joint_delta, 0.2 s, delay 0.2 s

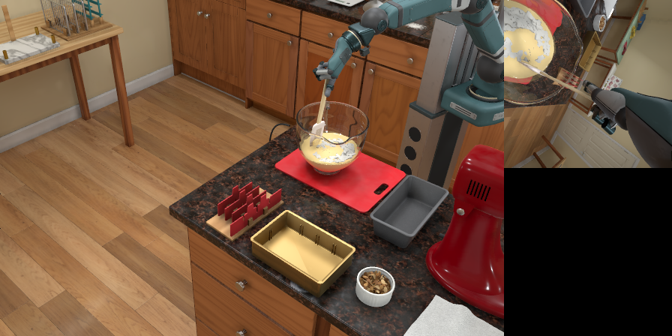R joints 98 31 68 24 -85, -73 -738 1234, -68 -55 -48, 72 -64 -27, 0, tips 66 95 79, 23 45 58, 5 45 53. Torso joints 641. Base. Camera 968 -1634 1915, -66 45 -60, 55 83 1

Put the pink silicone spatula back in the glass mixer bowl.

R474489575457566500t498501500i500502497m500502499 B500500500
